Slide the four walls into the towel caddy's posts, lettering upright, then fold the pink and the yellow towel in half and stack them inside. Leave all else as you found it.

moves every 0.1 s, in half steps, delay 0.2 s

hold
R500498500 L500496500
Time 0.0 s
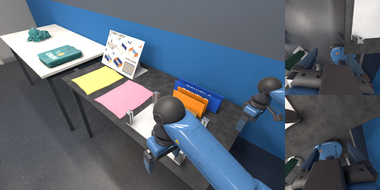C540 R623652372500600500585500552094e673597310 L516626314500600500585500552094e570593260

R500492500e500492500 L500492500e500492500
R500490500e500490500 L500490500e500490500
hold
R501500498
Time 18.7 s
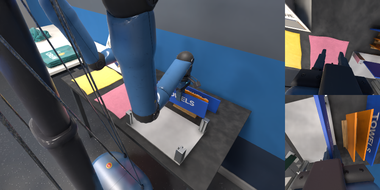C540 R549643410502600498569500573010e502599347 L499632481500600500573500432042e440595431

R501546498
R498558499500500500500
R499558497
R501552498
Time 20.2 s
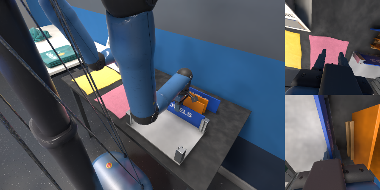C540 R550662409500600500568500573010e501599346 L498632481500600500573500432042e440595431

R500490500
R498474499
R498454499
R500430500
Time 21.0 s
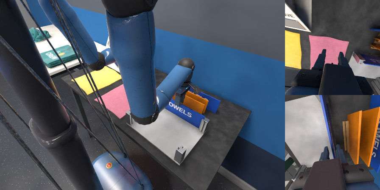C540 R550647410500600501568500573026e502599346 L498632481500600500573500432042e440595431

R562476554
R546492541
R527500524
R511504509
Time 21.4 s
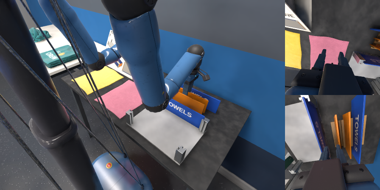C540 R562637420500600500568500573026e513595359 L499632481500600500573500432042e440595431

R504506502
hold
hold
hold
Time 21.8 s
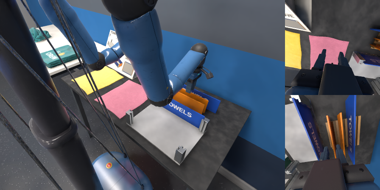C540 R565638423500600500568500573026e516594363 L498632481500600500573500432042e440595431

hold
hold
R498516499
R498538499
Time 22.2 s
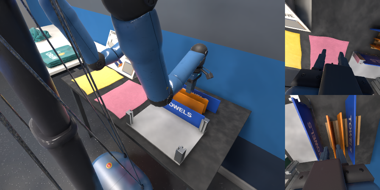C540 R566638423500600500568500573026e516594362 L499632481500600500573500432042e440595431

R500560500
R500574500
R500576500
R500568500
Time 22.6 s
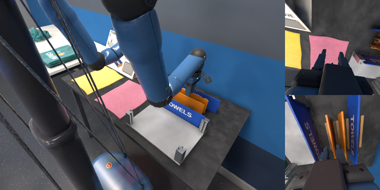C540 R565648423500600500568500573026e515594362 L498632481500600500573500432042e440595431

R500552500
R500532500501500498474
R500514500
R498506499500500500500
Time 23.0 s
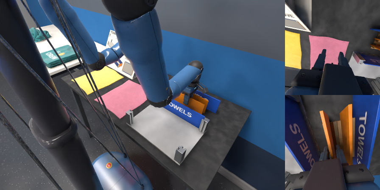C540 R565661423499600500568500573026e515594362 L499632481500600500573500432042e440595431

hold
hold
hold
hold
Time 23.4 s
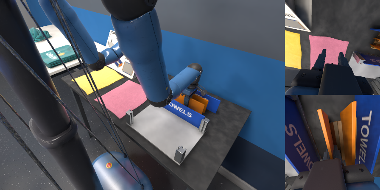C540 R565663423500600500568500573010e515594362 L498632481500600500573500432042e440595431

R500476500
R500450500
R500422500
R499404497
R499400491500504500500
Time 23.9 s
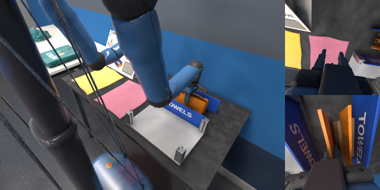C540 R566658423500600500568500573010e515594362 L499632481500600500573500432042e440595431

R498410480500512500500
R496444457499530502500
R494478437501548503500
R493496423502554501500
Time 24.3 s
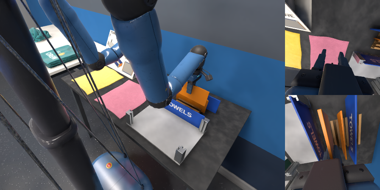C540 R565637421501600501571499570010e515594361 L498632481500600500573500432042e440595431

R491500421502556501500
R491500421502556501500
R491500421500556500500
R491500421500556500500
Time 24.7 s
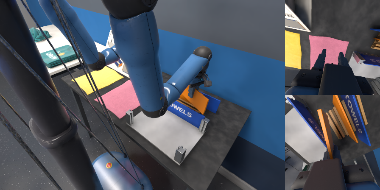C540 R564635406500600502593499537010e509598351 L499632481500600500573500432042e440595431

R493500423500556500500
R493500423502556501500
R493498422503556499500
R493498422501554498500
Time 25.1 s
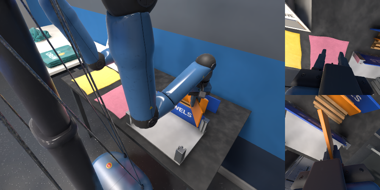C540 R562635388501600503600499494010e500600341 L499632481500600500573500432042e440595431

R493500423500554500500
R491500427502554501500
R492502434502548501500
R497510455500532500500
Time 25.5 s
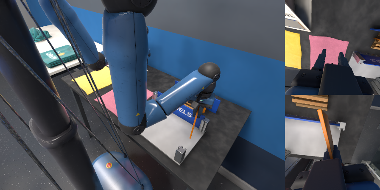C540 R561635371503600504588500453010e491600335 L499632481500600500573500432042e440595431

R498518478498516499500
R499516491
R499510497
R500506500
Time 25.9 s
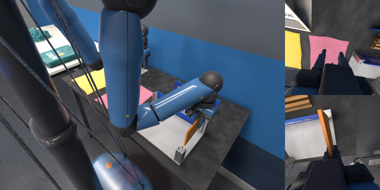C540 R560637361504600504573500432010e485599334 L498632481500600500573500432042e440595431

hold
hold
hold
R500508500
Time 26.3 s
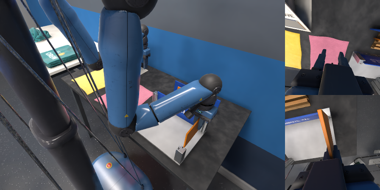C540 R560639360504600504573500432010e484599333 L499632481500600500573500432042e440595431

R500516500
R497514497
R496510494
R495512496499500502500
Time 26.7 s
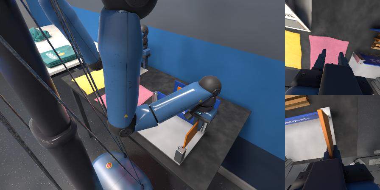C540 R560641360504600504573500432010e484599333 L499632481500600500573500432042e440595431

R496518498496500505500
R500526500493500506500
R502534501493500508500
R501546503
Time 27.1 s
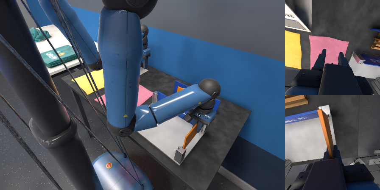C540 R560644360503600503573500432010e483599333 L499632481500600500573500432042e440595431

R499558502
R500558500
R498550499
R498536499
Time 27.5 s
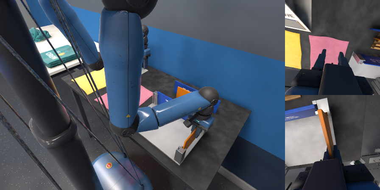C540 R560656360500600500573500432010e485599334 L499632481500600500573500432042e440595431

R500522500
R500510500
hold
hold
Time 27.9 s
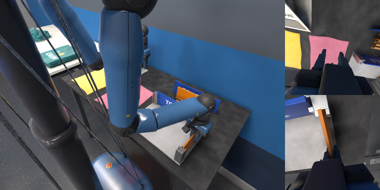C540 R560662360500600500573500432010e485599334 L499632481500600500573500432042e440595431

hold
R500502500500500500516
R500500500
hold
R500498500
R500494500
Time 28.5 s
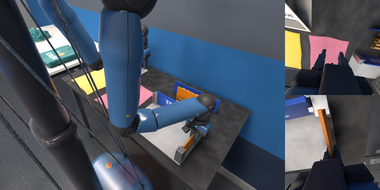C540 R560662360500600500573500432010e485599334 L498632481500600500573500432042e440595431

R500488500
R498474499
R498454499
R500428500
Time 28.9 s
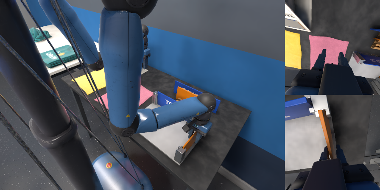C540 R560661360500600500573500432026e485599334 L499632481500600500573500432042e440595431

R501412507500498500500
R505426530500482500500
R511450557499464502500
R516474578499450502500
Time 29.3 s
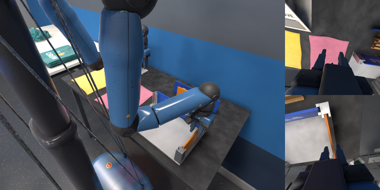C540 R560647361500600500573500432026e486599334 L498632481500600500573500432042e440595431

R519488590500444500500
R518494592502442501500
R518494592502440501500
R518494594500440500500
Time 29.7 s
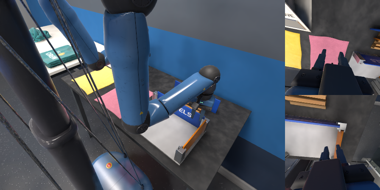C540 R563639377500600500592500461026e496600338 L499632481500600500573500432042e440595431

R518492594500440500500
R518492592502442501500
R518494592502442501500
R518494592502442501500
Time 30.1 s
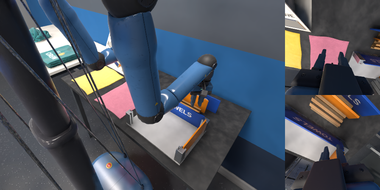C540 R567638397500600499600500507026e507598348 L499632481500600500573500432042e440595431

R518492592502442501500
R516492587501444498500
R513494579501450498500
R510500556502464501500
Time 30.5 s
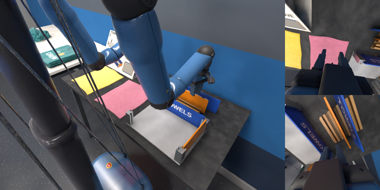C540 R571637418499600499587501549026e517594361 L499632481500600500573500432042e440595431

R506506533502478501500
R503508514
R501508503
hold
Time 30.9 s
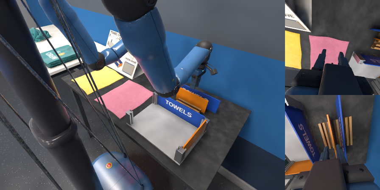C540 R573637431499600499569501572026e523589370 L499632481500600500573500432042e440595431

hold
hold
hold
R500516500
